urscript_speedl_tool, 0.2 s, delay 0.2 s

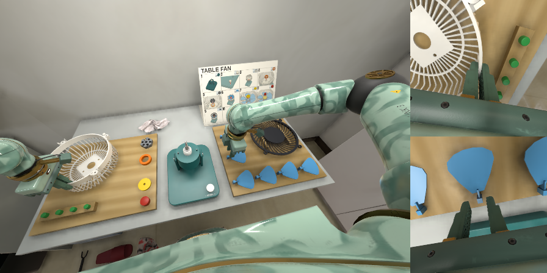R 112 510 308, 0 100 0, 21 0 -98, 26. L -486 490 158, 0 100 0, 20 0 -98, 4. Base. Camera 1367, 0 79 61, 100 0 0

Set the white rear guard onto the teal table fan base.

speedl(in_tool([0.000, 0.000, 0.000, 0.00, 0.00, 0.00]), a=5) # right
rq_move(196) # right
speedl(in_tool([0.098, 0.017, -0.163, 0.01, -0.03, 0.22]), a=5) # left
rq_move(255) # left
set_base([0.000, 0.000, 0.00])
